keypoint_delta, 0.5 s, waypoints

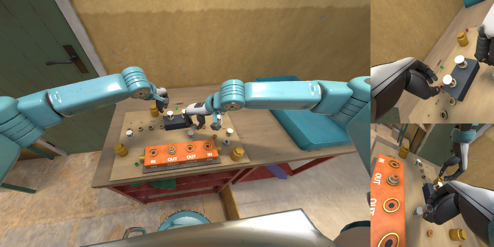R 37 417 327, 0 100 1, -83 0 56, 22, tips 15 27 124, 24 64 125, 6 64 125. L -104 400 411, 0 100 -1, -21 -1 -98, 16, tips 15 -34 123, 24 -64 125, 6 -66 125. Base. Head -8 51. Camera 535, 0 78 63, 100 0 0

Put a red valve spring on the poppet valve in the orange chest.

R483511423488500506514500491t500506499i499496499m500497499 L486566546506501495496500507t500505501i500499500m500501501 B500500500 E500500
